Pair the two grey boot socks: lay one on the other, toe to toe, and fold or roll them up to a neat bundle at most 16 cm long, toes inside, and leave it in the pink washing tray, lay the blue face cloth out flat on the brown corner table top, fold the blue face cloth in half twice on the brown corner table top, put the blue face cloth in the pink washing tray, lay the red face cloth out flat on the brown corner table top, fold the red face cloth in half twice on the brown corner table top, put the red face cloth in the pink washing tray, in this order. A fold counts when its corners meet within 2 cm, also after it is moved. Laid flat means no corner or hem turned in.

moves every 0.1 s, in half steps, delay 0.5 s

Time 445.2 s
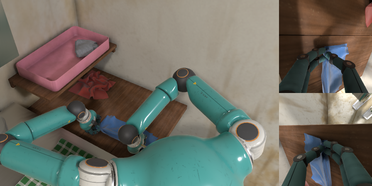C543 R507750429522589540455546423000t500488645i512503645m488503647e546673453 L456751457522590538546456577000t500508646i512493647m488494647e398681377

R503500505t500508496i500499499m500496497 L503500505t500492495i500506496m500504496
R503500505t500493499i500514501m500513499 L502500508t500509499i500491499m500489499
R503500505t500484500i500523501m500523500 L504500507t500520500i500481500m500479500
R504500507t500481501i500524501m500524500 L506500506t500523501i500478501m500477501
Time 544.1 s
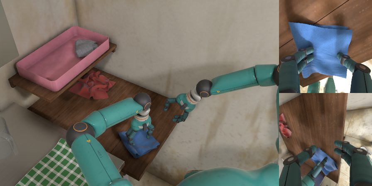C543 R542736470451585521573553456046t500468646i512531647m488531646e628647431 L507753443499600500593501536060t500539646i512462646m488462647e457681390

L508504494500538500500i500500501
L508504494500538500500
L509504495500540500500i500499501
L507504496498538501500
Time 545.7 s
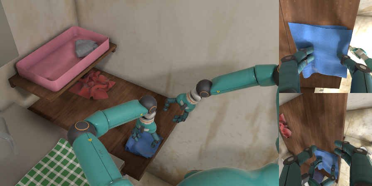C543 R542736470451585521573553456046t500468646i512531647m488531646e628647431 L512752440499600501586501449060t500539645i512462647m488462647e458680391

R498502496501498502500 L499454494504468503500t500499500i500501500m500501500
R497504495499498503500 L500468491506452503500t500501500i500499500m500499500
R497504495 L499482489506444503500
R499502494498498501500 L499490489506440503500
R498502492499498503500 L499492489507438505500
R498504492497498504500 L499492489507438505500
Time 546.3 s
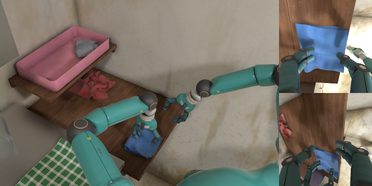C543 R542736470451585521573553456055t500464645i512535647m488535646e628647431 L512745440498600501589502454054t500536645i512465646m488465646e457675390

R496504493 L501494488506440503500
R497504495498498501500 L499494489507440505500
R496502493499498503500 L499492489509438504500
R498504492497498504500 L501494488509438504500
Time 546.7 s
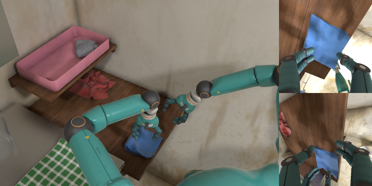C543 R541737468450584520573554457055t500463645i512535647m488536646e628648431 L512741438494600505600506496057t500538645i512463646m488463646e456673390

R497504490497498504500 L501496490511440503500
R496506488497498504500 L503498489514440504500
R493506488497496504500 L503498489514440506500e510492506
R492506486496496505500 L505502488517442507500
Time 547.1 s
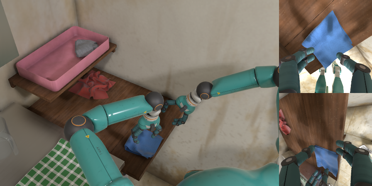C543 R541738467448584518572554457055t500463645i512535647m488536646e629649431 L512739436488599506593509536058t500538645i512463646m488463646e457673390

R493506483497496506500 L507504487522442507500
R491508480497494506500 L509506488523442506500
R490510478495494507500 L509508488524444507500
R490512478493494508500 L509512488525446509500
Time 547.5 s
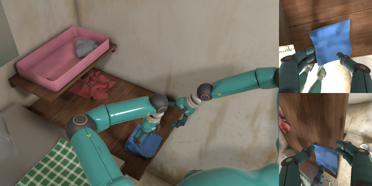C543 R540738465446582516571555457055t500463645i512535647m488536646e630650431 L512738433482598508566506575058t500538645i512463646m488463646e458672391

R490510478495492507500 L509512488527446508500
R489510476495492507500 L512510489530446509500e542488518
R489510474493494508500 L514512488528446510500e554464521
R489510476494494510500 L514512488528446510500e559464521
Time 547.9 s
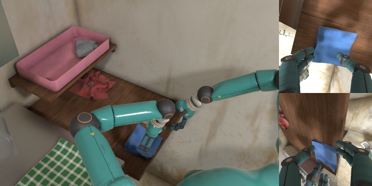C543 R538740460441580511571558459055t500463645i512535647m488536646e631654432 L513739430471595514522492597058t500538645i512463646m488463646e462673394

R489510476496494509500 L512512489530446509500e560476518
R491512475495494507500 L510512490530446509500e563478516
R489508476495494507500 L511510492528448510500e564478513
R490510478495494507500 L511512492525450509500e560486511
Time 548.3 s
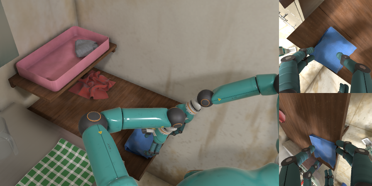C543 R536742456437578505570559460055t500463645i512535647m488536646e633659432 L515741428460590519488474596058t500538645i512463646m488463646e468673396

R492508481495494507500 L510508493522456507500e547496507
R494506485496496505500 L508506494519466506500e540492503
R493506488497496504500 L506506494515474503500e535490502
R495504491497498504500 L504504495511482503500
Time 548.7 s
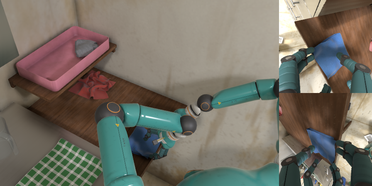C543 R533745449432573499567562460055t500463645i512535647m488536646e635666433 L517744426444581518452450572058t500538645i512463646m488463646e485665401

R498502496
L500502500500498500500
hold
hold
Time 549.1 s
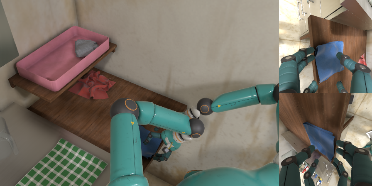C543 R531746446429570494566564461055t500463645i512535647m488536646e636670433 L519746424435575512438439548058t500538645i512463646m488463646e493664402

R502516499t500497500i500504500m500503500 L499516498t500502500i500498500m500498500
R504532498 L499534498
R505542497500498500500t500497500i500503500 L497544499
R506540499 L497544499
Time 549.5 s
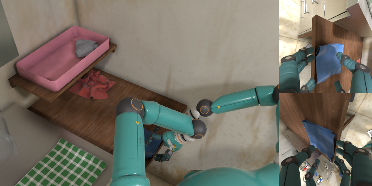C543 R531747445428569493566564461055t500463645i512535647m488536646e636672433 L519746423433574510435435540058t500538645i512463646m488463646e496664402

R506536499 L498540496
R502526499 L499528498500498500500
R500514500 L499514498
hold
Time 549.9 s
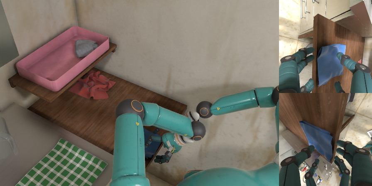C543 R531751444428569492566564461060t500461645i512538647m488538646e636676433 L519751423433574510435436540060t500539645i512462646m488462646e496668403

hold
R500500500498500501500
R500502500 L500502500
R500504500
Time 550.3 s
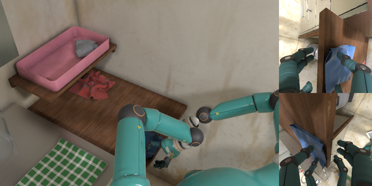C543 R532758444428569492566564461061t500460645i512539647m488538646e636680433 L519758423433574510434436539061t500540645i512461646m488461646e497672403

R500506500
R502506499
R502506499 L500502500
R500506500
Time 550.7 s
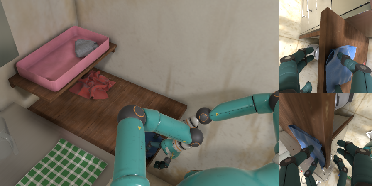C543 R532759444428569492566564461061t500460645i512539647m488538646e636681432 L519758422433574509434436539061t500540645i512461646m488461646e497673403

hold
hold
hold
R500504500 L500502500
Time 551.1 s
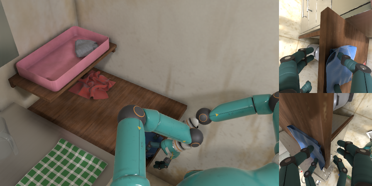C543 R532760444428569492566564461062t500460645i512539647m488538646e636682432 L519759423433574509434436539061t500540645i512461646m488461646e497673403

hold
R500506500t500501500
hold
Rt500502500
hold
Rt500503500
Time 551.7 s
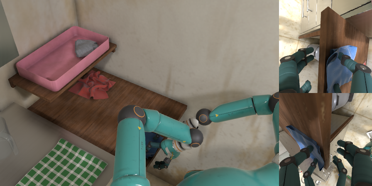C543 R532760444428568492566565461063t500459645i512539647m488538646e636683432 L519759422433574509434436539061t500540645i512461646m488461646e498673403

hold
hold
R500506500
Rt500504500 L500502500
hold
hold
Rt500504501
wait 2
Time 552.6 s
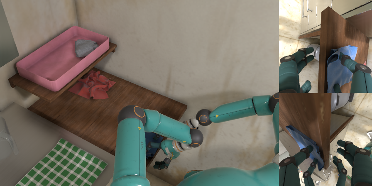C543 R532761444427568492565565461063t500459645i512539647m488538646e636683432 L519759422433574509434436539061t500540645i512461646m488461646e498673403

R500506500t500504500 Lt500499500
Rt500505500 L499502503
hold
R500506500
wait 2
R505506497t500501500i500495500m500495500 L504502498t500495500i500505500m500505500
R512506493 L511502492
R520504487t500501499i500495500m500495500 L520500487m500505500
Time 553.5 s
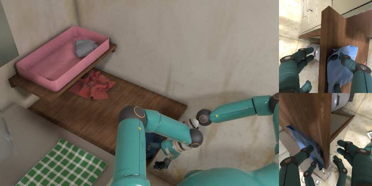C543 R532760444427568492565565461062t500460646i512539647m488538646e637683432 L519760423433574509434436539061t500540645i512461646m488461646e498673403

R524504485t500500499i500495500m500495500 L525500487t500499500i500505500m500505500
R525504487i500495500m500495500 L525502487t500501500i500505500m500505500
R520502487i500495500m500495500 L520502487t500501500i500505500m500505500
R516502491t500501500i500495500m500495500 L515500490i500505500m500505500
R511502494i500495500m500495500 L511500494i500505500m500505500
R507502496i500495500m500495500 L507500496i500505500m500505500
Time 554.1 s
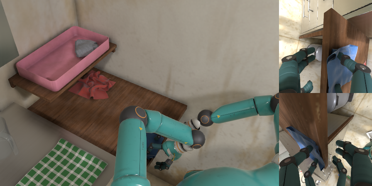C543 R534761443427568492565565461060t500457646i512534647m488534646e638682432 L521760421433574510434435539056t500539645i512465646m488466646e499674403

Rt500501500i500495500m500495500 Li500505500m500505500
Ri500495500m500495500 Li500505500m500505500
Ri500495500m500495500 Li500504500m500505500
Ri500495500m500495500 Li500504500m500505500
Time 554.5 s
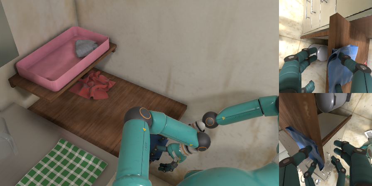C543 R539761440428568492566565461056t500455645i512529647m488528647e643681430 L526760418433574510434436539052t500541645i512471646m488471647e503675403

Ri500495500m500495500 Li500504500m500505500
Rt500501500i500495500m500495500 Li500504500m500505500
Ri500495500m500495500 Li500504500m500505500
Ri500495500m500495500 Li500504500m500505500
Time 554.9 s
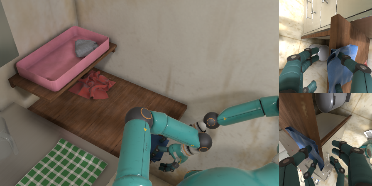C543 R540761440428569492566565461052t500455645i512524647m488523646e643681430 L526760418433574510434436539047t500541645i512476646m488476646e503675403

Ri500495500m500495500 Li500504500m500505500
Ri500495500m500495500 Li500504500m500505500
Ri500494500m500495500 Li500504500m500505500
Ri500494500m500495500 Li500504500m500505500
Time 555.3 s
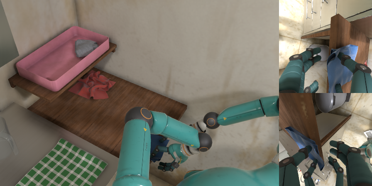C543 R540761440428569492566564461046t500455645i512517647m488517647e643681430 L526760418433574509434436539041t500540645i512481646m488483647e503675403

Ri500494500m500495500 Li500505500m500505500
Ri500494500m500495500 Li500505500m500505500
Ri500494500m500495500 Li500505500m500505500
Ri500494500m500495500 Li500505500m500505500
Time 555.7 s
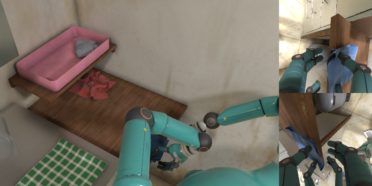C543 R540761440428569492566564461041t500455645i512512647m488512647e643681430 L526760418433574509434436539037t500540645i512485646m488488647e503675403

Rm500495500 Li500505500m500505500
Rt500505500i500497498m500497498 Li500505500m500504500
Rt500504500i500499499m500497499 Li500505500
Rt500506500m500498500 Lt500498500i500501499m500502499
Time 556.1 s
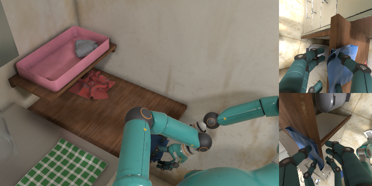C543 R540761440428569492566564461034t500455645i512505647m488506647e643681430 L526760418433574509434436539031t500540645i512491647m488494647e503675403

Rm500499501 Lt500492500i500504498m500505498
Lt500495500i500502500m500501500
R500500500i500498499m500498499 L500500500t500495500
R500498500t500511499i500494497m500494496 L498496501i500501500m500501500
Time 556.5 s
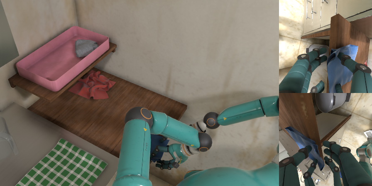C543 R540761440428569492566565461029t500455645i512500647m488502647e643681430 L526760418433574509434436539026t500540645i512496647m488498647e503675403

R500494500t500503500i500499500m500498499 L498494501t500490498i500505497m500505497
R498492501t500509499i500496498m500495498 L498492501t500495500i500501500m500499500
R498492501t500505500i500503502m500504502 L498490501t500495500
R496490502 L498490501t500496501i500498502
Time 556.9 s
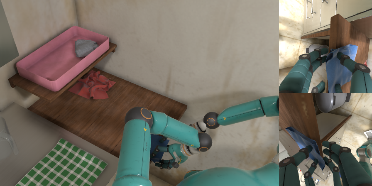C543 R540761440428568492566565461026t500457645i512500646m488500647e643681430 L526759418433574510434435539020t500538646i512499646m488502646e503675403

R498492501t500504501m500504502 L498492501t500496500
Rt500504501 Lt500495500
Rt500504501 Lt500495500
Rt500505500 Lt500495500
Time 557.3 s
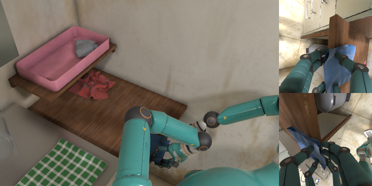C543 R539760440428569492566564461016t500463645i512497645m488496644e643680430 L526758418433574509434436539012t500531645i512502645m488503645e502673403

Rt500506500 Lt500495500
Lt500495500
R500500500t500506500 Lt500495500
Rt500506500 Lt500494500
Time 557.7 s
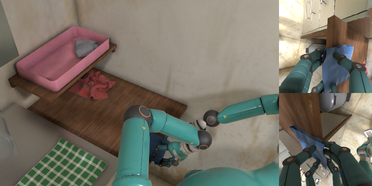C543 R539758440428569492566564461015t500468645i512499646m488500646e643679430 L526757418433574509434436539010t500528645i512500647m488500646e502673403

Rt500506499 Lt500494500
Rt500506499 Lt500493499
Rt500506499 Lt500495498i500504498m500503499
Lt500489496i500508496m500508497
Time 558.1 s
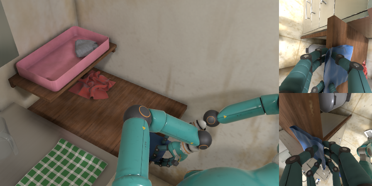C543 R539758440428569492566564461010t500473646i512499646m488500646e643679430 L526757418433574509434436539005t500522646i512500647m488500646e502673403

Rt500505500 Lt500484493i500512493m500512494
Rt500503499i500498499m500498499 Lt500483493i500513494m500512494
Rt500509497i500493497m500494497
Rt500514494i500489494m500490495 Li500512494
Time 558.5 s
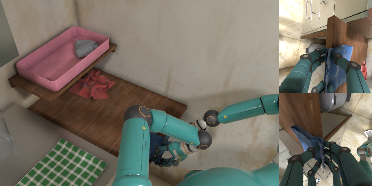C543 R539758440428568492566565461005t500478646i512500647m488500646e643679430 L526756418433574510434436539004t500519647i512498648m488499647e502673403

Rt500516494i500488494m500489495
hold
hold
hold
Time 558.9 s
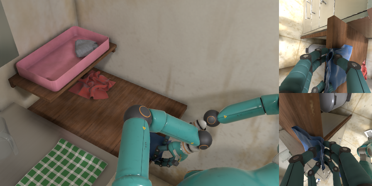C543 R539758440427568492566565461004t500479646i512500647m488500646e643679430 L526756418433574510434435539001t500519646i512500646m488500647e502673403

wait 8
Rt500513495i500493496m500495496 Lt500485494i500508495m500508495
Rt500505498i500506499m500508500 Lt500494497i500495499m500495499
Rt500496500i500520501m500521501 Lt500504499i500480500m500480500
Rt500492501i500524501m500521501 Lt500508500i500479500m500476500
Rt500490501i500523500m500523501 Lt500511501i500477500m500478500
Rt500491501i500513500m500513501 Lt500506501i500487501m500488501
Li500494500m500495500
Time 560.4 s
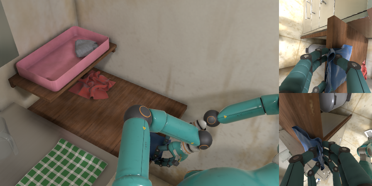C543 R539758440427568492566565461000t500481645i512499646m488498645e643679430 L526756418433574510434435539001t500518646i512500646m488500646e502673403

Ri500501500 Lm500499500
R498500501m500501500 L498500501
R496496502 L496498502
R496494502 L496496502i500500501
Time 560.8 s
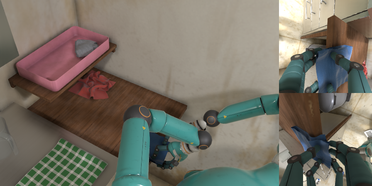C543 R539758440428569492566564461030t500475645i512522646m488521646e643679430 L526757418433574509434436539031t500525645i512478646m488477646e502673403

R496494502t500502500 L497496504
R496494502t500503500 L497498504
R496494502 L496496502
R496494502 L496496502
